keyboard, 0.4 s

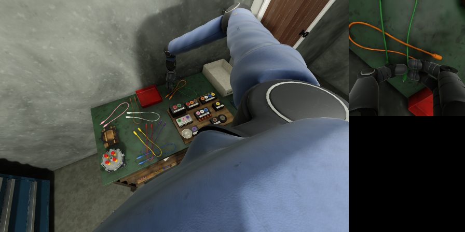R -27 880 838, -1 100 1, -33 1 -94, 0, tips 0 -10 158, 15 11 158, -15 11 160. Base. Head -39 58. Camera 1742, 0 85 52, 100 0 0

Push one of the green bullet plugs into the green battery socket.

> d7 r88 s57 thumb 0 0 1 index 0 1 1 middle 0 2 1
